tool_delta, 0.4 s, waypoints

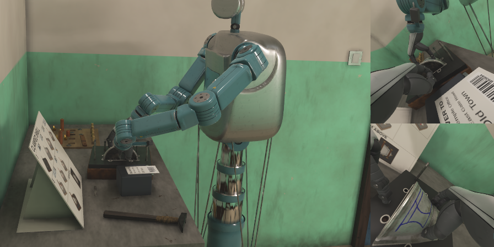R -223 613 1836, 0 100 -1, -100 0 10, 59, tips 8 12 124, 23 86 126, 4 86 125. L -190 623 1676, 0 98 20, 29 19 -94, 0, tips 33 -78 95, 29 -110 121, 5 -40 64. Base. Camera 1535, 2 26 97, 100 -6 0

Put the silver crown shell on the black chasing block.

R497501502500500499485t504539490i497472496m500486498 L500500500t500500500i500500500m500500500 B500500500
